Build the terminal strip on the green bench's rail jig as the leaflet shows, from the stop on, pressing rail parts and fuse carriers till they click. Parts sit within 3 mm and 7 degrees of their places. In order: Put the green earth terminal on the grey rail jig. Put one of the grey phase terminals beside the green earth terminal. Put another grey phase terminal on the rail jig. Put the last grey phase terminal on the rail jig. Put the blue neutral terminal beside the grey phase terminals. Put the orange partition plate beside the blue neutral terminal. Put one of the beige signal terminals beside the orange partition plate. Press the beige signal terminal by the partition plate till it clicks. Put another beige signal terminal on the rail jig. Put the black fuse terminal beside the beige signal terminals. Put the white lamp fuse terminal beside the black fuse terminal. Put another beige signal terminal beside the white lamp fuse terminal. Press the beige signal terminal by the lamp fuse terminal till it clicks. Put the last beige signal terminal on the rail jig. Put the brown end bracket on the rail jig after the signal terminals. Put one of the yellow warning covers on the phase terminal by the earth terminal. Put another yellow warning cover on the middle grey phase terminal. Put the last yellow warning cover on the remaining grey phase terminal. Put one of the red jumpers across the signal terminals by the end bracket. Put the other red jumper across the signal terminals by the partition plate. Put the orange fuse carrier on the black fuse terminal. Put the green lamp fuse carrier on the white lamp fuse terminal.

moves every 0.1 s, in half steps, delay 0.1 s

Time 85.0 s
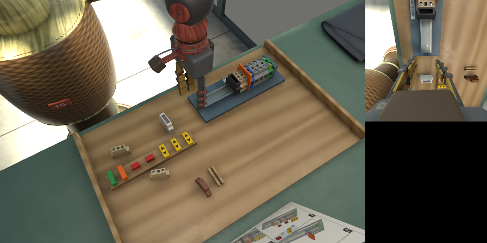C559 R495638350501600501554500416052e441482376

R410500450498496501500
R427504463
R453504475
R477504489
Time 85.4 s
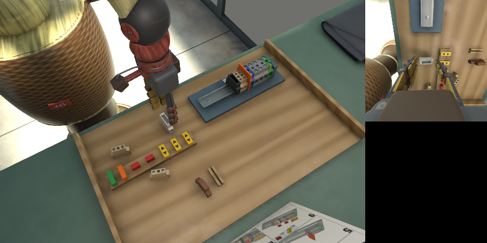C559 R479639340501600500555500417052e433479370

R490500497
hold
R498496501
R498498501
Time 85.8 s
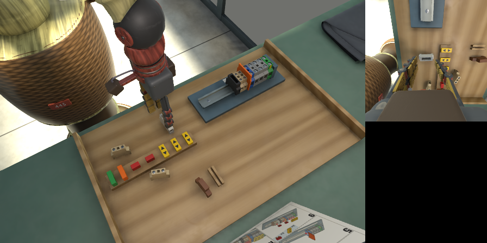C559 R477639339500600500555500417052e432480369

R499508503
R501518502
R501522502
R500516500500498500479
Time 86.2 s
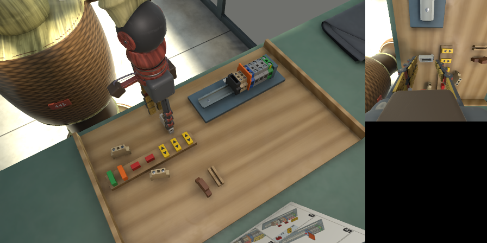C559 R477642339500600500555500417052e433481369

R498508501
hold
hold
R499496503
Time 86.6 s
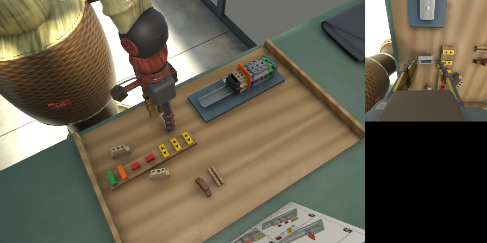C559 R478645339500600500556500417048e435483367

hold
hold
hold
hold
